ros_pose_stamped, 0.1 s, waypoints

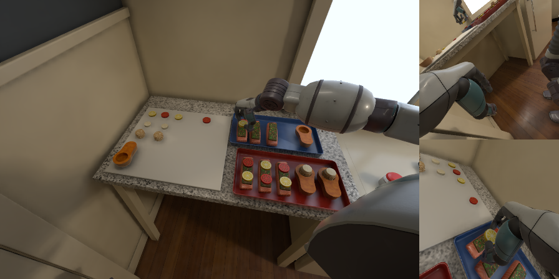R 629 -440 976, 1 -2 -100, 100 0 1, 19, tips 24 30 133, 25 85 135, 8 54 86. L 270 244 787, 5 -7 -100, -49 87 -8, 35, tips 22 -30 153, 30 -85 155, 6 -86 154. Base. Head -25 46. Camera 112 -34 1541, 63 -29 -72, -42 -91 0
right_pose: {position: {x: 0.6290, y: -0.4397, z: 0.9758}, orientation: {x: 0.709, y: 0.705, z: -0.002, w: 0.011}}
right_gripper: {position: 0.0193}
right_thumb: {thumb_x: 0.0235, thumb_y: 0.0300, thumb_z: 0.1330}
right_index: {index_x: 0.0253, index_y: 0.0855, index_z: 0.1348}
right_middle: {middle_x: 0.0085, middle_y: 0.0540, middle_z: 0.0859}
left_pose: {position: {x: 0.2702, y: 0.2439, z: 0.7870}, orientation: {x: -0.256, y: 0.966, z: -0.038, w: 0.015}}
left_gripper: {position: 0.0349}
left_thumb: {thumb_x: 0.0218, thumb_y: -0.0302, thumb_z: 0.1531}
left_index: {index_x: 0.0298, index_y: -0.0853, index_z: 0.1550}
left_middle: {middle_x: 0.0060, middle_y: -0.0857, middle_z: 0.1544}
base: {forward: 0.0000, left: 0.0000, turn_left: 0.000}
head: {pan: -0.434, tilt: 0.804}

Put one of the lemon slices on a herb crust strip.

right_pose: {position: {x: 0.6281, y: -0.4421, z: 0.9759}, orientation: {x: 0.709, y: 0.705, z: -0.003, w: 0.008}}
right_gripper: {position: 0.0168}
right_thumb: {thumb_x: 0.0234, thumb_y: 0.0314, thumb_z: 0.1323}
right_index: {index_x: 0.0253, index_y: 0.0835, index_z: 0.1341}
right_middle: {middle_x: 0.0085, middle_y: 0.0540, middle_z: 0.0858}
left_pose: {position: {x: 0.2709, y: 0.2440, z: 0.7865}, orientation: {x: -0.252, y: 0.967, z: -0.039, w: 0.010}}
left_gripper: {position: 0.0354}
left_thumb: {thumb_x: 0.0217, thumb_y: -0.0304, thumb_z: 0.1531}
left_index: {index_x: 0.0306, index_y: -0.0860, index_z: 0.1542}
left_middle: {middle_x: 0.0060, middle_y: -0.0855, middle_z: 0.1543}
base: {forward: -0.0002, left: -0.0002, turn_left: 0.000}
head: {pan: -0.433, tilt: 0.803}
